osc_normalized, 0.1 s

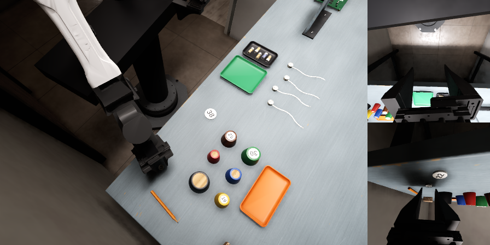R 468 -491 21, 65 -30 -70, 43 90 1, 31. L 265 -10 107, 3 -2 -100, 2 100 -2, 75. Camera 605 -557 611, -23 33 -92, 86 52 -3

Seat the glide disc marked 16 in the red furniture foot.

[-0.007, 0.003, -0.015, 0.000, 0.000, 0.000, 0.18, 0.000, 0.000, 0.000, 0.000, 0.000, 0.000, -1.00]
